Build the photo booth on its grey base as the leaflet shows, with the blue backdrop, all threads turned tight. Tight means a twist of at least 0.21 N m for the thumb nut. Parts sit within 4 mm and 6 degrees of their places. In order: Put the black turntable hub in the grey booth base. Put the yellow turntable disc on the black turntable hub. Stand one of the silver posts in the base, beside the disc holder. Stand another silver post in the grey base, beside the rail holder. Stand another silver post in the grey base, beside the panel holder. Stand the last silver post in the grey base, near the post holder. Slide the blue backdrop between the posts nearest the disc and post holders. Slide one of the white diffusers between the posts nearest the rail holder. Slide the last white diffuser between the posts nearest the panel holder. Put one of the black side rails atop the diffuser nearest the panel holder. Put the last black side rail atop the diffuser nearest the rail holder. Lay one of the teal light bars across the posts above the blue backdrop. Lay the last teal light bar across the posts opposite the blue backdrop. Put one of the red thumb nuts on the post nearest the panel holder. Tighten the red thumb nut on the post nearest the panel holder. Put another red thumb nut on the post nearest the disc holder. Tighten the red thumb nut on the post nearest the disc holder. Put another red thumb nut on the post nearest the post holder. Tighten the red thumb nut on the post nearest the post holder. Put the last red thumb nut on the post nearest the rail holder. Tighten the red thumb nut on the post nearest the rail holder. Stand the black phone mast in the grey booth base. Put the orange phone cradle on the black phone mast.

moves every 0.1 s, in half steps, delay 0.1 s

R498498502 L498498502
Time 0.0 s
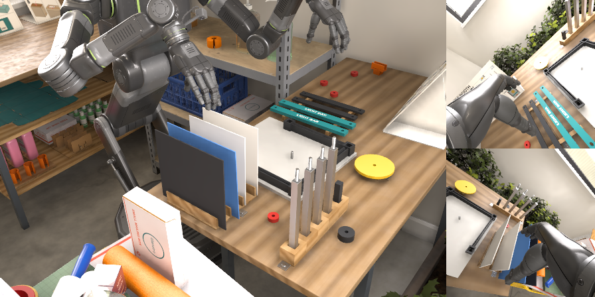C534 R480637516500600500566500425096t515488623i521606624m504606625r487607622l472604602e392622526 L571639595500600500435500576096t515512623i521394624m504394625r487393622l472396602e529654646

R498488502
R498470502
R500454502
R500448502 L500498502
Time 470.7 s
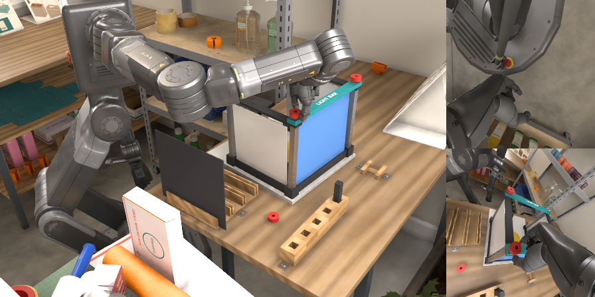C534 R539640494500600502477498597012t515528624i515566625m506543574r490540566l479539559e476606460 L396810656490568573471428563027t515483624i515424626m507456574r490460566l479461559e385683648

R498498502500616500500
R499498504500618500500i500501500
R499498504500612498500
R501498504500606498500i500501501e431484475
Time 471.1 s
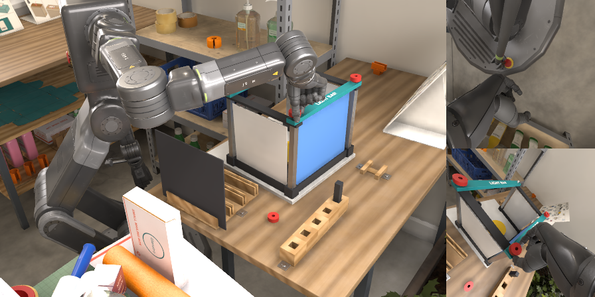C534 R539640494500600501551499586012t514527624i515565625m506543574r490540566l479539559e459602451 L396810656490568573471428563027t515483624i515424626m507456574r490460566l479461559e385683648

R501498506500600498500t502501500
R501498508502598498500
R501500508500596498500t505502500
R501498506500598500500
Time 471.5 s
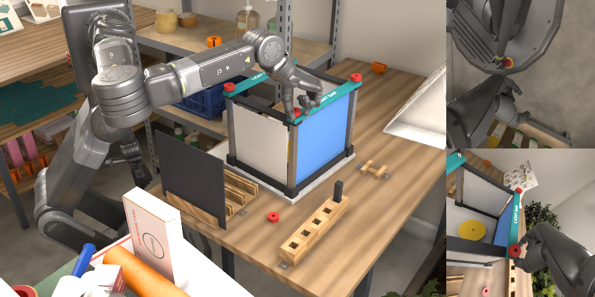C534 R539640494502600501594498535013t511526624i515566626m506543574r490540566l479539559e449600447 L396810656490568573471428563027t515483624i515424626m507456574r490460566l479461559e385684648

R503498508500600500500t507503500
R505498511500608498500
R504500513498614498500t509503500
R506500513498606498500t511499500i500505500e594528539
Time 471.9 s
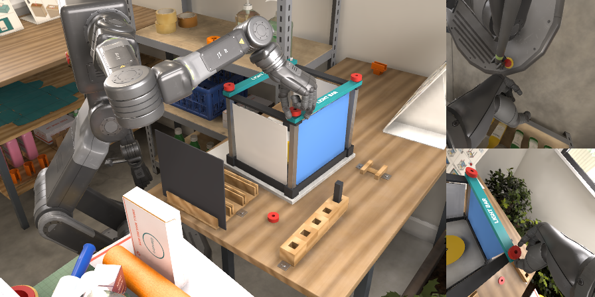C534 R538640493502600500594498467015t509525624i515566626m506543574r490540566l479539559e454601449 L395810656491568573471428563027t515483624i515424626m507456574r490460566l479461559e385683648

R503500504500486500500t513499500e485494494 Le498500500
Rt515500499i500504499
hold
Rt501503499
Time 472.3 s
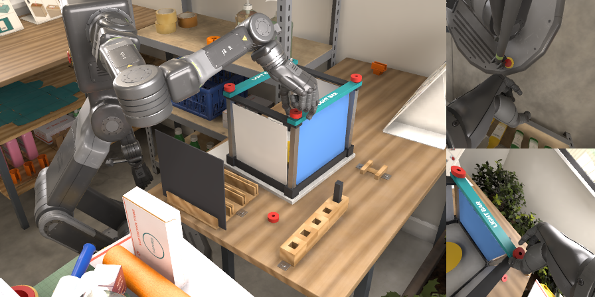C534 R539640494502600500593498463020t523521624i515571625m506543574r490540566l479539559e457602450 L396810656490568573471428563027t515483624i515424626m507456574r490460566l479461559e385684648

hold
R504498503t495500500
Rt493504500i500496500m500500499r500500499l500500499
Rt493509499i501491499m500500497r500500497l500500497
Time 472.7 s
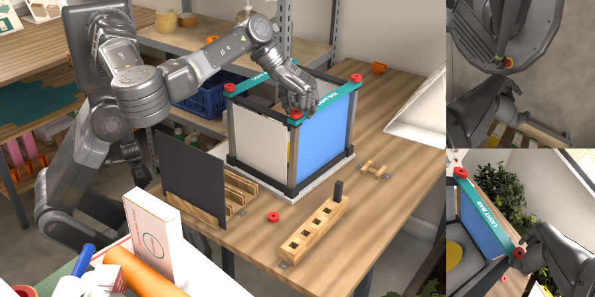C534 R539640494502600500593498464021t522522624i515571625m506543574r490540566l479539559e457602450 L396810656490568573471428563027t515483624i515424626m507456574r490460566l479461559e385683648

Rt495512498i501490498m500500497
Rt494500500i499505500m500500502r500500502l500500502
Rm500500502r500500502l500500502
Rt494496500m500500502r500500502
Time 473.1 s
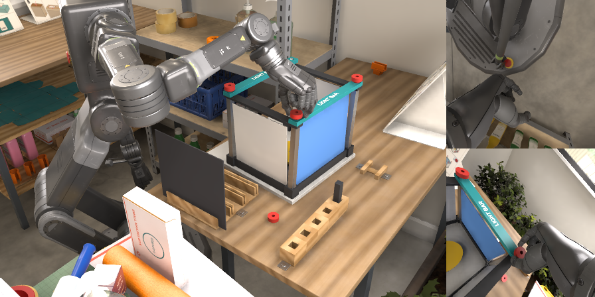C534 R538640494502600500593498464016t518524624i516567624m507543573r490540565l479539558e456602450 L396810656490568573471428563027t515483624i515424626m507456574r490460566l479461559e385683648

Rt495498500i500502501l500500501
Rt495499500
R501498504500496500500
R505500507498486500500t499502500
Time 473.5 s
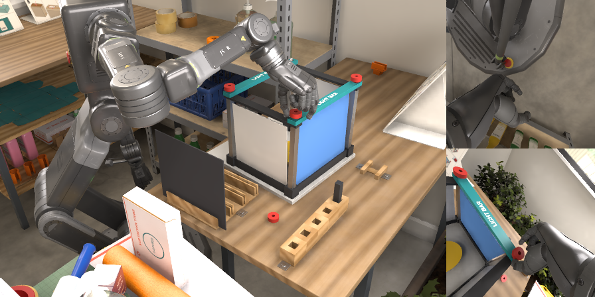C534 R539640493502600500593498464023t512519625i515572626m507543574r490540566l478539560e456602450 L396810656490568573471428563027t515483624i515424626m507456574r490460566l479461559e385683648

R507500507498468500500
R505500505498442500500t501503500
R502500502500428500500t503506499i500496499
R502498500500430500500t503510498i501491498m500500498r500501498l501500498
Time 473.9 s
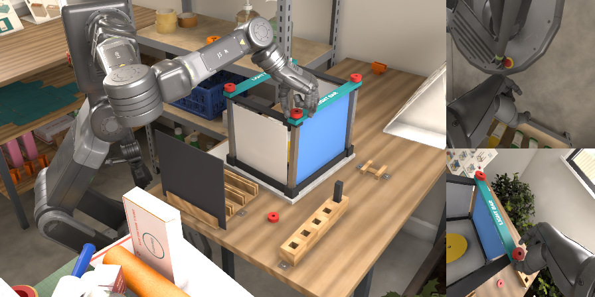C534 R539640494502600499600498490023t513519625i515572626m507543574r490540566l478539560e453601449 L396810656490568573471428563027t515483624i515424626m507456574r490460566l479461559e385683648

R502498500500448500500t502514497i501488497m500500497r500500497l501500497
R504498501500472498500t500515497i501489497m500500497r500500497
Rt498501500i499507501m500500502r500500502l500500502
Ri499510502m500500502r500500502l500500502
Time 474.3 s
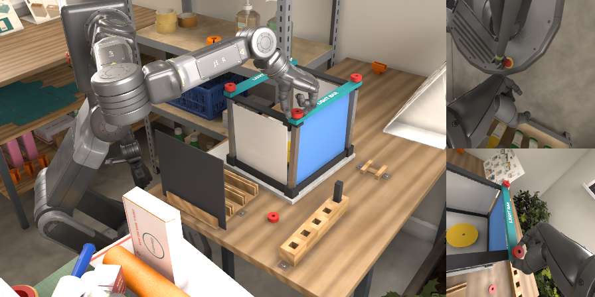C534 R539640494502600500598498520014t517523624i516562623m507543571r490540563l479539557e449599447 L396810656490568573471428563027t515483624i515424626m507456574r490460566l479461559e385684648

R506498503t497501500i499510502m500500502r500500502
Rt497501500i499501501m499501502r500500501
Rt498502500i500496500
Rt498502500i500494500
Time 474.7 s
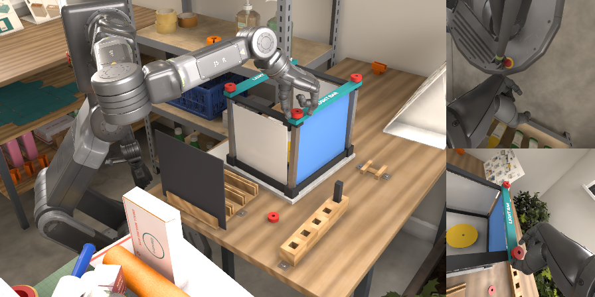C534 R539640494503600500598497520022t517520625i515571626m506543574r490540566l479539559e448599447 L396810656490568573471428563027t515483624i515424626m507456574r490460566l479461559e385684648

Ri500494500
Ri500494500
Ri500494500
Ri500494500
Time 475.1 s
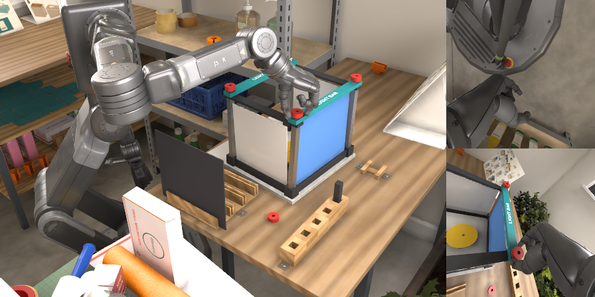C534 R539640494503600500598497520019t517520625i515564626m506544575r490540566l479539559e448599447 L396810656490568573471428563027t515483624i515424626m507456574r490460566l479461559e385684648

Ri501494500
Rt499509498i501493498m500500499
Rt500523494i503481492m500500497r500501498l500500498
Rt502536488i506471485r500500497
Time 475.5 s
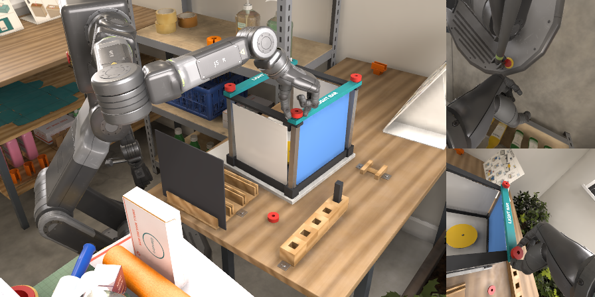C534 R539640494503600500598497520017t517520625i515560626m506544574r490540566l479539559e448599447 L396810656490568573471428563027t515483624i515424626m507456574r490460566l479461559e385684648

Rt502539485i507467482m500500497r500500497l501500497
Rt501539485i507467482m500500497r500500497
Rm500500497r500500497l501501498
Rm500500497r500500497l501501498
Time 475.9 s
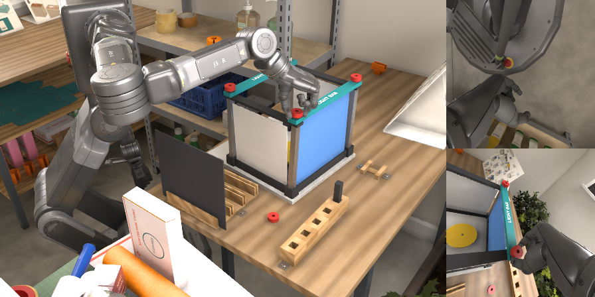C534 R539640493503600500598497520014t518523624i516559625m506544570r490540562l479539556e448599447 L396810656490568573471428563027t515483624i515424626m507456574r490460566l479461559e385684648

Rm500500497r500500497l500500498
Rm500500497l500500498
Rm500500497r500501497l500500498
Rt500522494i504480492m500500499r500500499l500500499
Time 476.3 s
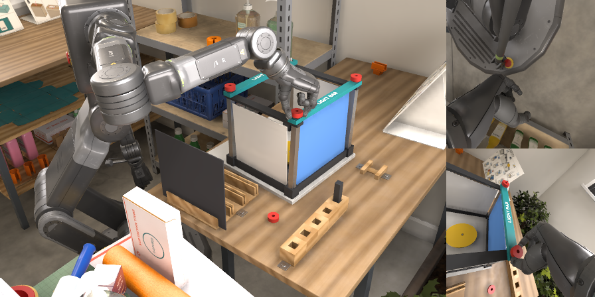C534 R539640494503600500598497520014t518523624i516559625m506545566r490540558l479540553e448599447 L396810656490568573471428563027t515483624i515424626m507456574r490460566l479461559e385684648

Rt500502500i500498500m500500501r500500501l500500501
Rt500499500i500501500m500500502
Rt499499500i499502500
Rt500499499i499502499
Ri499503500
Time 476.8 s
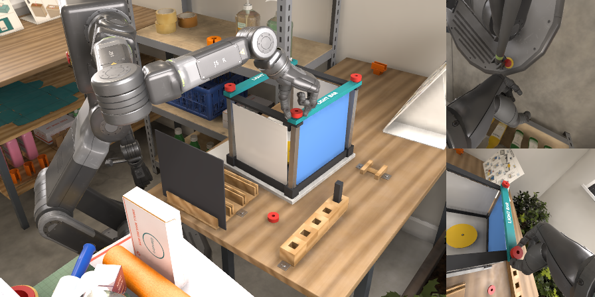C534 R539640494503600500598497520018t518519625i516560626m506545568r491540559l479540554e449599447 L396810656490568573471428563027t515483624i515424626m507456574r490460566l479461559e385684648

Rt499496499i499511500m500500502r500500502l500500502
Rt498493500i499515500
Ri500512500m500500502r500500502
Rt498499500m500500502r500500502l500500502
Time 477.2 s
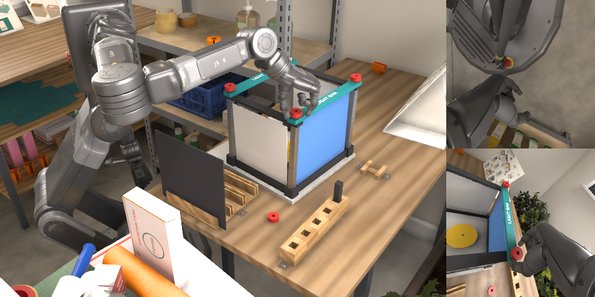C534 R539640494503600500598497520028t517515624i515571625m506545569r491540561l478540555e449599447 L396810656490568573471428563027t515483624i515424626m507456574r490460566l479461559e385684648

Rt499503500m500500502
Rt500505500m500499504r500500502l500500502
Rt500504500r500500502l500500502
hold
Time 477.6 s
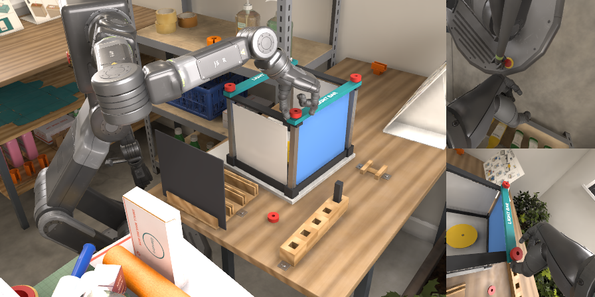C534 R539640494503600500598497520029t515516624i515576625m506544573r491540563l478540558e448599447 L396810656490568573471428563027t515483624i515424626m507456574r490460566l479461559e385683648

Rr499500502l501499502
hold
Rr500500501
hold
R493500505500500502500
R485500506502500502500t500500501i500498500
Rt500499500i500495500
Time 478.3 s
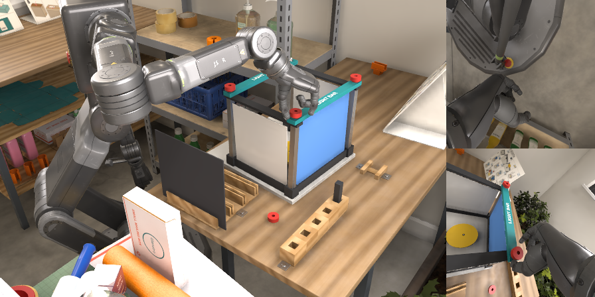C534 R538640494502600500598498520028t515517624i515576625m506544574r490540566l479539560e448599447 L396810656490568573471428563027t515483624i515424626m507456574r490460566l479461559e385683648

R494498503i500495500
Rt500504500i500497500
Rt501516498i501488497m500500498r500500499l500500498
Rt500504500i500498500m500499500r500500501l500500499
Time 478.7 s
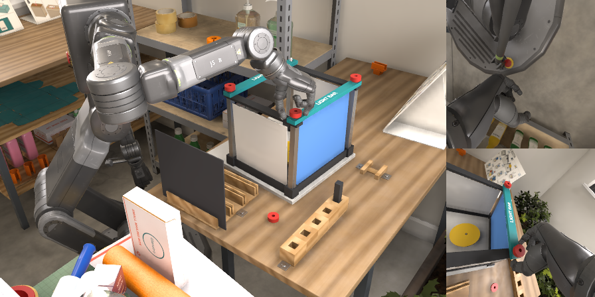C534 R537640494502600501598498520024t515518624i515571625m506544574r490540566l479539560e447598447 L396810656490568573471428563027t515483624i515424626m507456574r490460566l479461559e385683648

Rt500503500i500496500m500500501r500500501
Rt499498501i499504501m500500501l500500501
hold
hold
Rt500503500i500498500
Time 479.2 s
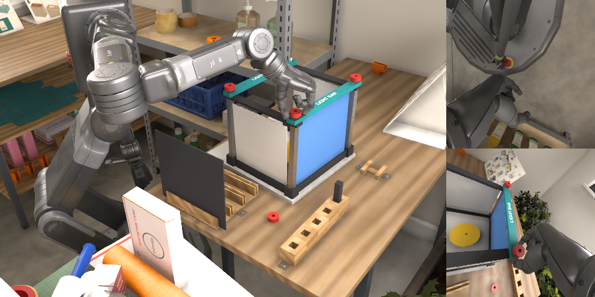C534 R537640494502600501598498520018t515523625i515570625m506543574r490540566l479539560e447598447 L396810656490568573471428563027t515483624i515424626m507456574r490460566l479461559e385684648

Rt500507500i500495500
hold
Rt500501500i500495500
Rt501507498i501494498r500500499
Rt502521494i503481494m500500498r500500497l500501498
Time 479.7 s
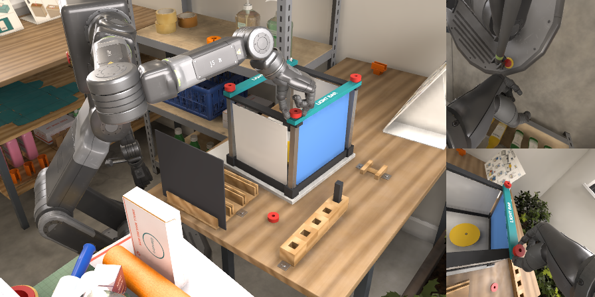C534 R537640494502600501598498520014t515526625i515566626m506543574r490540566l479539560e447598447 L396810656490568573471428563027t515483624i515424626m507456574r490460566l479461559e385683648

Rt504534487i505471487m500500497l501500497
Rt504537484i505467485m500500497r500500497l501501497
Ri506466484m500500497r500500497l501501498
R506498503m500500497r500500497l500500498
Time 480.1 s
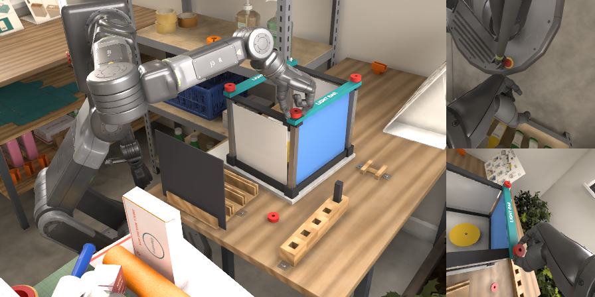C534 R537640494502600501598498520010t515529624i516565625m506543571r490540563l479540557e447598447 L396810656490568573471428563027t515483624i515424626m507456574r490460566l479461559e385684648

R510498503m500500497r500500497l500500498
R510498501t505536484m500500497r500500497l500500498
hold
Ri506468485m500500497r500501497l500501498
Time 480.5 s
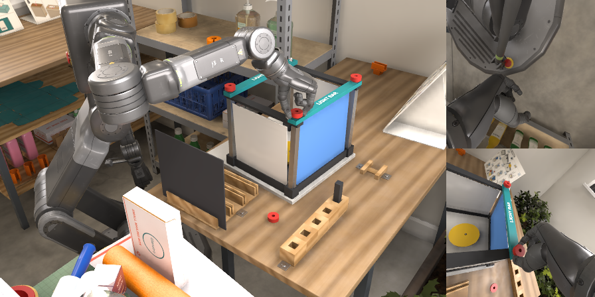C534 R538640494502600501598498520011t515528625i515564625m506544567r491540559l479540554e447598447 L395810656490568573471428563027t515483624i515424626m507456574r490460566l479461559e385684648

hold
Rm500500497l500501498
Rm500501498r499501499
hold
R506498503500504500500
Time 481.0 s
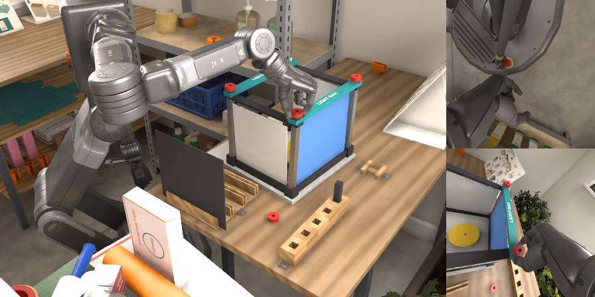C534 R538640494501600501598498520011t515528625i515564625m507544564r490541557l478541552e448598447 L396810656490568573471428563027t515483624i515424626m507456574r490460566l479461559e385684648

R506498503500518500500m500501499r500502499
R506498503498530500500
R503498504498534500500
R503498504498536500500
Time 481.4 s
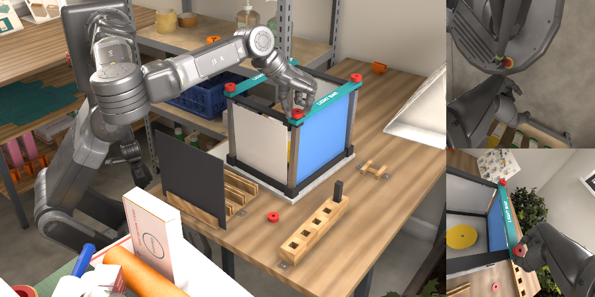C534 R538640494501600501599499510012t514528625i515564625m507545562r490543556l478541551e449599447 L396810656490568573471428563027t515483624i515424626m507456574r490460566l479461559e385684648

R504498503500536500500
R504498503500536498500
R504498503500536498500
R504498503498536500500
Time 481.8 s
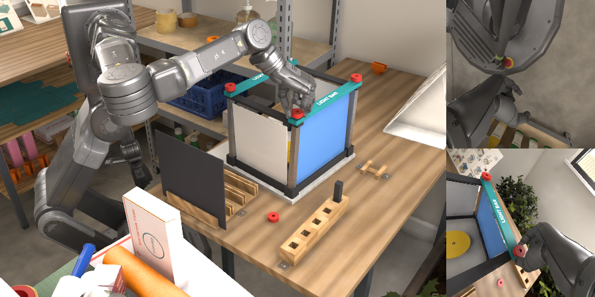C534 R538640494501600500599499486011t513528624i515564625m507545562r490543556l478541551e452600448 L396810656490568573471428563027t515483624i515424626m507456574r490460566l479461559e385684648

R504498503498536500500
R504498503498536500500
R504498503500536500500
R504498503500536500500t508537484
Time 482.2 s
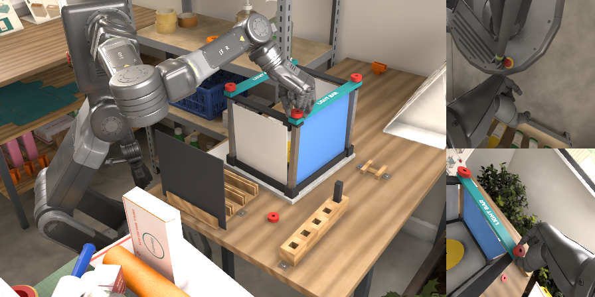C534 R538640494502600500593498463011t513528624i515564625m507545562r490543556l478541551e457602450 L396810656490568573471428563027t515483624i515424626m507456574r490460566l479461559e385684648

R504498503498536500500
R504498503498536500500
R504498503498536500500
R504498503498536500500
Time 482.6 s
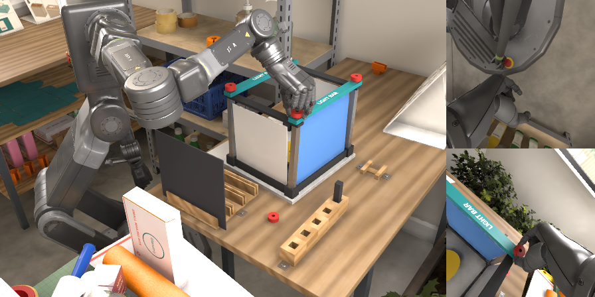C534 R538640494501600499582499442011t514528625i515564625m507545562r490543556l478541551e463604453 L396810656490568573471428563027t515483624i515424626m507456574r490460566l479461559e385684648

R504498503498536500500
R504498503500530500500
R502498502500518500500
R502498502
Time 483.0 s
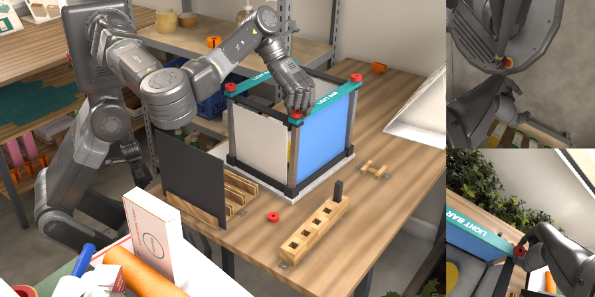C534 R538640494501600499567499425011t513528624i515564625m507545562r490543556l478541551e469607456 L396810656490568573471428563027t515483624i515424626m507456574r490460566l479461559e385684648

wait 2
Rt505522493i503481494
Rt500502500i500498500
Rt500499500i500501500
Rt500499500i500501500
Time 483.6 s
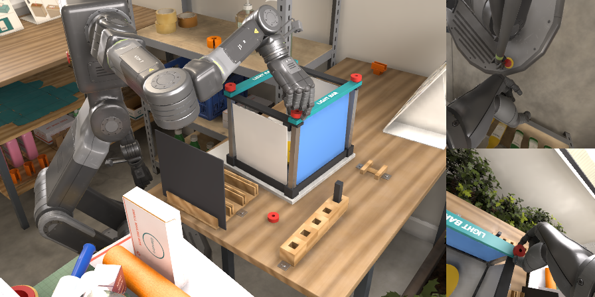C534 R538640494501600499564499424013t513527625i515565625m507545562r490543556l478541551e470607456 L396810656490568573471428563027t515483624i515424626m507456574r490460566l479461559e385683648

Rt501499499i500502499
Rt501499500i500502500
Rt502494499i500506500m500499504r500499502l500499502
Ri500504500m500499506r500498506l500499503
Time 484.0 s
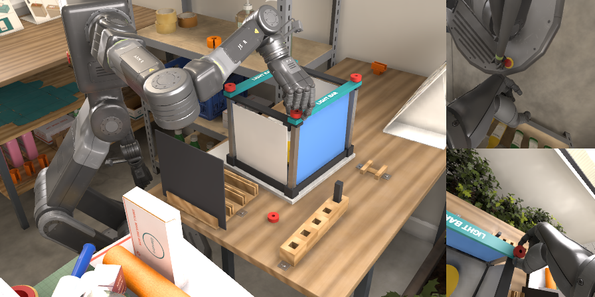C534 R538640494501600499564498423017t513524625i515567625m507545562r490543556l478541551e470607456 L396810656490568573471428563027t515483624i515424626m507456574r490460566l479461559e385683648

Rt502497500m500500506r500499505
Rt501501500i500501500m500500506r500499503l501499505
Rm500499505r500498504
Rm500499504l501499504
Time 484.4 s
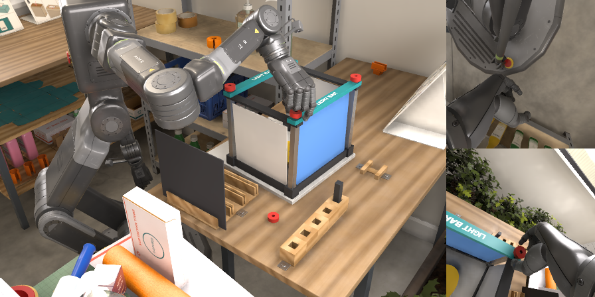C534 R538640494501600499564498423023t515520624i515571625m507544570r490541561l478540555e470607456 L396810656490568573471428563027t515483624i515424626m507456574r490460566l479461559e385683648

Rl500500502
Rm500500502r500500502
Rr500501501l500500501
Rr500501501
R499498504498492500500
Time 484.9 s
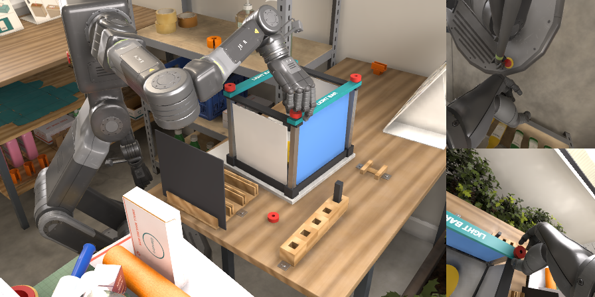C534 R538640494501600499564498423021t515521624i515572625m507543574r490540565l479539559e470607456 L396810656490568573471428563027t515483624i515424626m507456574r490460566l479461559e385683648

R496498503498480498500
R496498503500458498500
R498498502500436500500
R500498502500424500500
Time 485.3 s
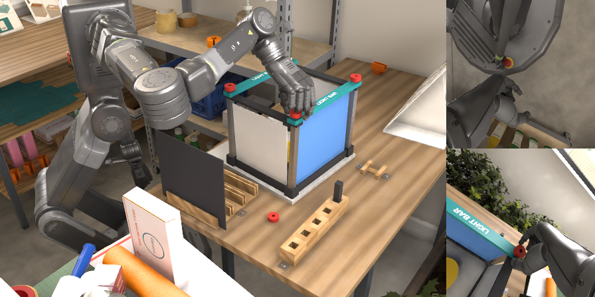C534 R537640494502600498578498437021t515521624i515572625m507543574r490540566l479539560e466605454 L396810656490568573471428563027t515483624i515424626m507456574r490460566l479461559e385683648

R500498502500420500500
R502498502500420500500
R502498502500420500500t500502500i500499500e444482482
R504498503502428498500t500505500i500496500m500500499
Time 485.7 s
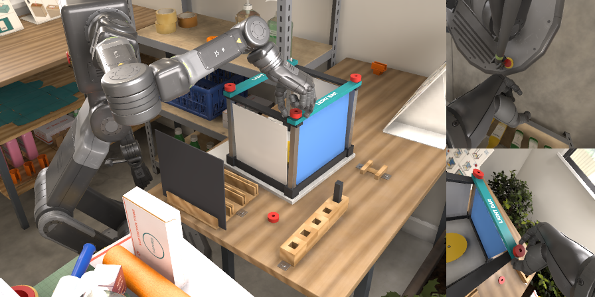C534 R537640494502600499599498486021t515521624i515572625m507543574r490540566l479539560e453600449 L395810656490568573471428563027t515483624i515424626m507456574r490460566l479461559e385683648

R504498503502442498500t500501500i500499500m499500500
R502498502500464498500t500505499i500495499m500500499
R502498502t500499500i500501500m500500501
hold
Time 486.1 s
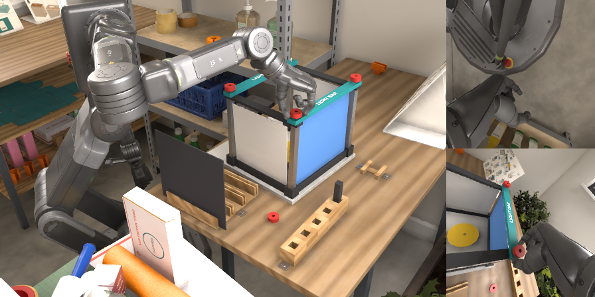C534 R537640494503600500598497520016t515525624i515568625m506543574r490540566l479539560e447598447 L396810656490568573471428563027t515483624i515424626m507456574r490460566l479461559e385684648

hold
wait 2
Rt500504500i500496500
hold
Rt500499500
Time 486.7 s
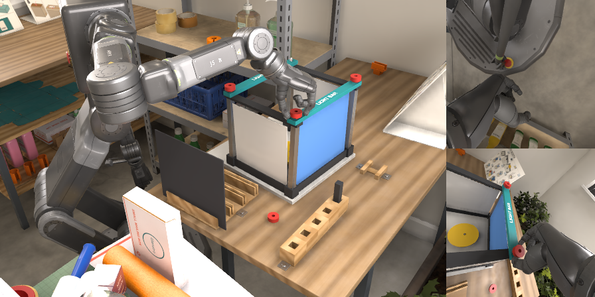C534 R537640494503600500598497520017t516524624i515569625m506543575r490540566l479539560e447598447 L396810656490568573471428563027t515483624i515424626m507456574r490460566l479461559e385684648

Ri500496500
hold
Ri500496500
Rt500512498i501490497m500500498r500500499l500500499
Rt502526493i504478492m500500497r500500497l500500497
Rt503532489i505473488m500500497l501500497
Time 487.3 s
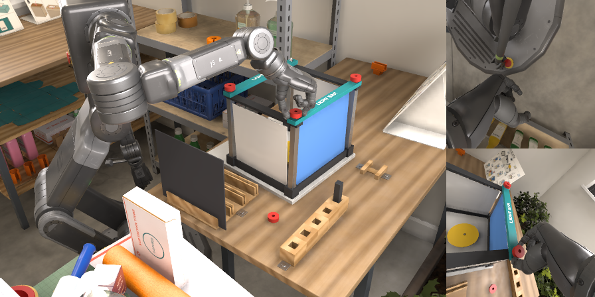C534 R538640494503600500598497520015t515524624i515564625m506543574r490540566l479539560e447598447 L396810656490568573471428563027t515483624i515424626m507456574r490460566l479461559e385684648

Ri504473488m500500497r500500497
Rt503532488i505470486m500500497r500500497l501501498
Rm500500497l501500498
Rt504533488i506469486m500500497r500500497l500500498
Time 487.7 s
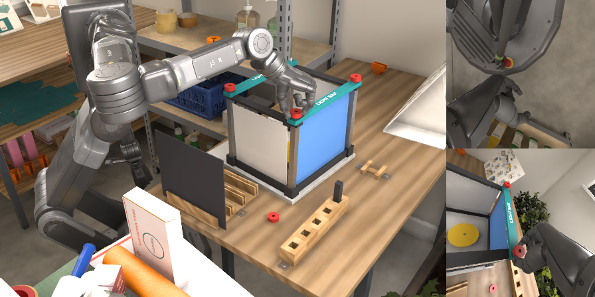C534 R537640494503600500598497520012t515526624i515563625m507543570r490540562l479540556e447598447 L396810656490568573471428563027t515483624i515424626m507456574r490460566l479461559e385684648

Rt504533487i505468485m500500497l500500498
Rt505534486m500500497r500501497l500500498
R502498502500502502500t505535485i506468484m500500497l500501498
R502498502500512502500m500500497l500501498
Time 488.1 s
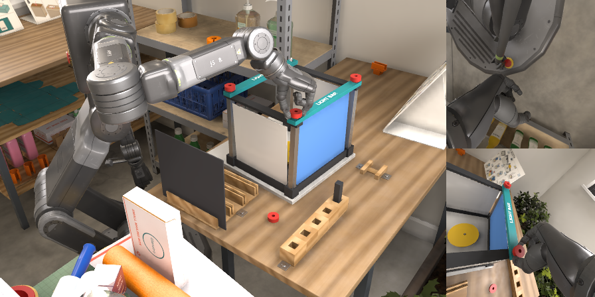C534 R537640494503600500598497520012t514526624i516563625m507544566r491540559l479540553e447598447 L396810656490568573471428563027t515483624i515424626m507456574r490460566l479461559e385684648

R501498504500524500500i506467484m500501498r499501499
R501498504500532500500
R501498504500534500500
R502498502500536500500m500501499r500501499l500501499
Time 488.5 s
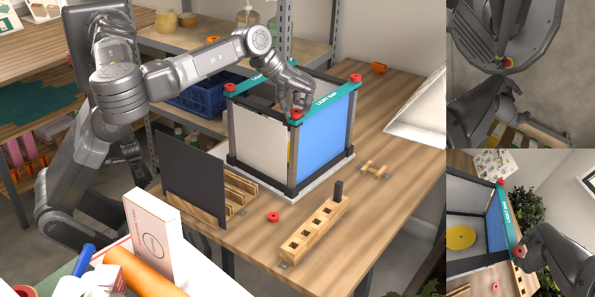C534 R537640494502600500600498507012t514527624i516563625m507544563r490541557l479541552e448598447 L396810656490568573471428563027t515483624i515424626m507456574r490460566l479461559e385684648

R502498502500536500500
R502498502500534500500
R501498504498534500500t507535486r500501499
R501498504498534500500
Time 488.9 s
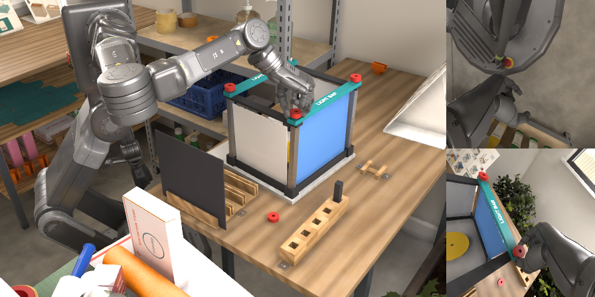C534 R537640494502600500598498483012t513527624i515563625m507545562r490542556l478542551e451600448 L396810656490568573471428563027t515483624i515424626m507456574r490460566l479461559e385684648

R501500504500536500500
R502500502500536500500
R501498504500536500500
R501498504500534502500
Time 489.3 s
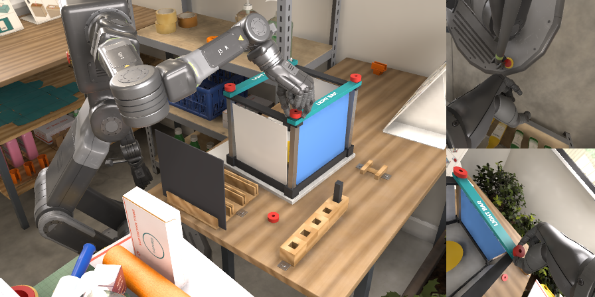C534 R537640494503600499591497460012t513527624i515563625m507545562r490543556l478542551e457602450 L396810656490568573471428563027t515483624i515424626m507456574r490460566l479461559e385684648

R501498504500534502500
R502498502498534500500t508535485
R502498502498534500500
R501498504500536500500
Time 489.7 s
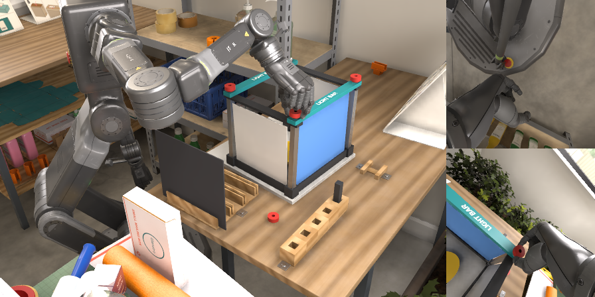C534 R537640494502600499579498439012t514527624i515563625m507545562r490543556l478542551e464604453 L396810656490568573471428563027t515483624i515424626m507456574r490460566l479461559e385684648

R503500504500534500500
R503500504500522500500
hold
hold
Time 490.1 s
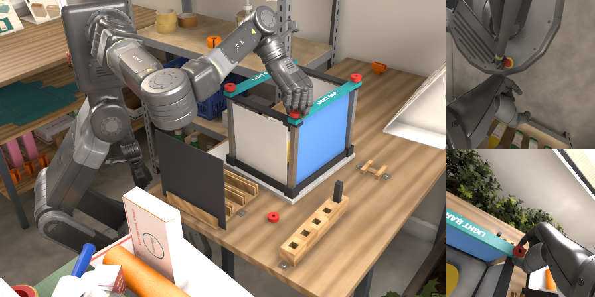C534 R537640494502600498565497424012t515527624i515563625m507545562r490543556l478542551e469607456 L396810656490568573471428563027t515483624i515424626m507456574r490460566l479461559e385684648

Rt506528490i505474489
Rt502511497i502489497
Rt500499500i500501500
Rt500499500i500501500
